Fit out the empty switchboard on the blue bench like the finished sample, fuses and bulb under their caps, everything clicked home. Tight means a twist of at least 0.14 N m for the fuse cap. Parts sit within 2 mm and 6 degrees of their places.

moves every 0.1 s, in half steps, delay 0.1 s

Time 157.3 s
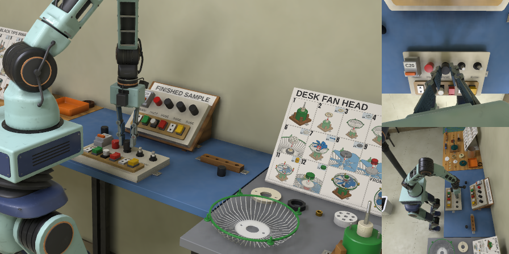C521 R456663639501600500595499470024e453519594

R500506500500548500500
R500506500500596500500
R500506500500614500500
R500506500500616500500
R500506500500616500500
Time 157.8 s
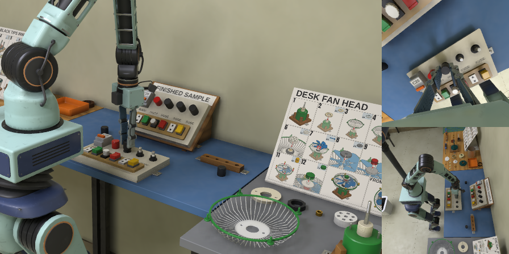C521 R456663639501600500547500412024e447517598

R500506500500618500500
R500504500500618500500
R500504500500618500500
R500504500500616500500
R500504500500618500500
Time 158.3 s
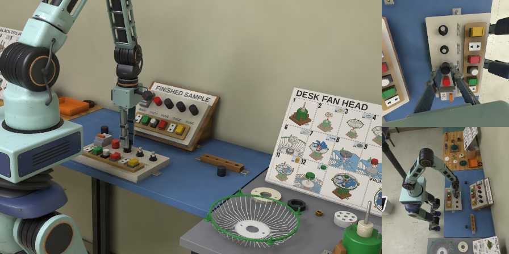C521 R456663639500600500444500417024e438515603

R500504500500616500500
R500504500500618500500
R500504500500618500500e461504525
R500504500500616500500
R500504500500616500500
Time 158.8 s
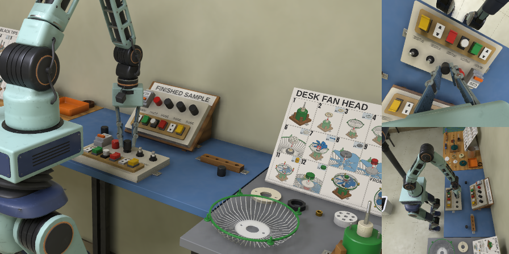C521 R455663639500600500401500510024e429515609

R500504500500616500500
R500504500500616500500
R500504500500616500500
R500504500500618500500
R500504500500618500500
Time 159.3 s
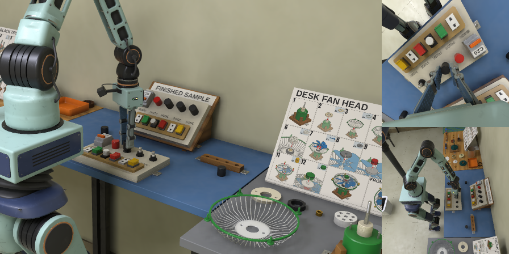C521 R455663640499600501462499593024e420517614

R500504500500616500500
R500504500500616500500
R500504500500616500500
R500502500500618500500
R500502500500618500500
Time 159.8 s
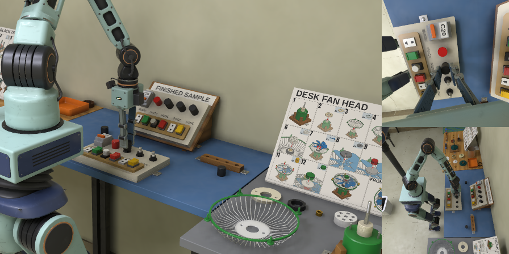C521 R455663640499600501564500577024e410521620

R500502500500616500500e454524528
R500502500498616499500
R500502500498616499500
R500502500500614500500
R500502500500614500500
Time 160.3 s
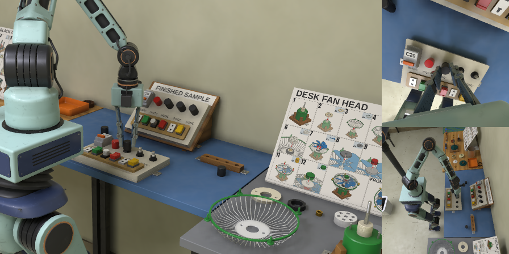C521 R455663640499600502598501480024e399527626

R500502500500616500500
R500502500500616500500
R500502500500614500500
R500502500500608500500e469532517
R500502500500568500500
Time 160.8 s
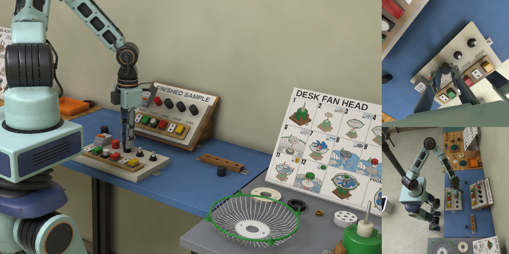C521 R455663640499600502531502405024e391534631

R499502502500524500500
hold
hold
R499502502500500500510
R499502502500500500509
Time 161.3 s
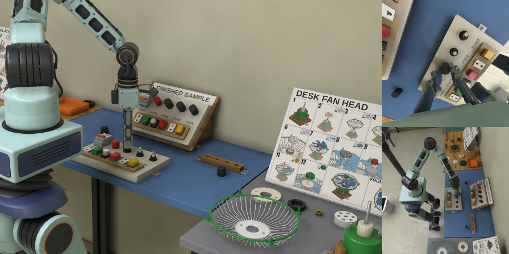C521 R455663640500600501520502402026e390535631

hold
hold
R501500498500492500500
R501500498500452500500
R499500497500408500500
